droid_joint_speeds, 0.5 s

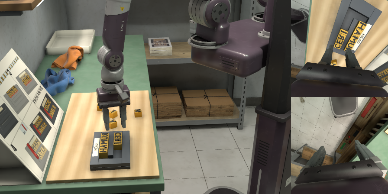R joints -15 7 33 119 0 22 15, 330 -115 200, 0 0 -100, 0 100 0, 94. L joints 73 34 33 100 -1 12 -101, 157 516 82, 0 0 -100, 48 88 0, 41. Torso joints 801. Base. Camera -659 1137 675, 66 -61 -44, -69 -73 -2

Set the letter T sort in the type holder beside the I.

[0.00, 0.00, 0.00, 0.00, 0.00, 0.00, 0.01, 0.00, -0.69, -0.03, 0.04, 0.05, -0.02, -0.05, 1.49, 0.56, 0.000, 0.000, 0.000, 0.000]
